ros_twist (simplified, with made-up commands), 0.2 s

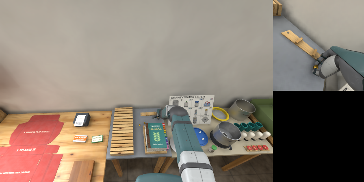R 714 74 15, 0 0 -100, 100 9 0, 9, tips 15 33 124, 21 59 125, 4 54 125. Base. Camera 21 185 1028, 71 11 -70, 15 -99 0

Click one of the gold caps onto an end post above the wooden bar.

twist: {linear: {x: -0.015, y: 0.004, z: 0.099}, angular: {x: 0.00, y: 0.00, z: 0.00}}
gripper: {position: 0.000}
thumb: {thumb_x: 0.001, thumb_y: 0.005, thumb_z: -0.002}
index: {index_x: 0.000, index_y: -0.006, index_z: -0.003}
middle: {middle_x: 0.000, middle_y: -0.005, middle_z: -0.003}
cmd_vel: {linear: {x: 0.000, y: 0.000}, angular: {z: 0.00}}
